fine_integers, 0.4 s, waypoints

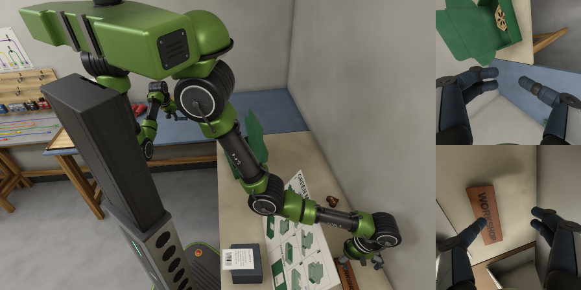R 282 -662 72, 19 -22 -96, 56 -77 29, 76, tips 0 -47 146, 12 46 147, -12 46 147. L 439 303 261, 50 -53 -68, -20 69 -69, 30, tips 0 24 130, 12 -23 130, -12 -23 130. Base. Camera -289 -604 992, 55 54 -63, 64 -76 -10
28189,-66173,7219,27198,8907,1657,7581,0,-4682,14564,1152,4610,14682,-1151,4610,14681,43897,30319,26098,-5285,24925,-9533,2967,0,2414,12968,1151,-2260,13017,-1152,-2267,13046,0,0,0

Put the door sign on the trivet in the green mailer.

26127,-63912,1554,29820,9762,59,7605,0,-4707,14563,1152,4628,14604,-1151,4628,14602,43914,30228,26119,-5287,24933,-9521,2992,0,2432,12977,1151,-2202,12968,-1151,-2221,13047,4,-2,2
